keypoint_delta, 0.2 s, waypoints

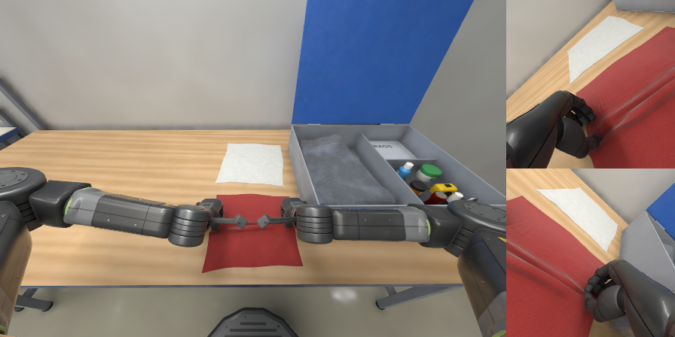R 109 514 283, 0 100 2, -2 -2 100, 4, tips 17 44 119, 21 59 123, 4 67 124, -13 66 122, -28 68 109. L -116 512 280, 0 100 2, 1 2 -100, 23, tips 15 -30 123, 21 -68 125, 4 -68 125, -13 -69 122, -27 -71 110. Base. Head 0 38. Camera 527, 0 69 72, 100 0 0

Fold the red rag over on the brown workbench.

R500499501500500469499499530t498477505i500512502m500504502r500504500l500504500 L500501501500501479499501517t500513501i501495501m500495501r500500500l500500500 B500500500 E500500
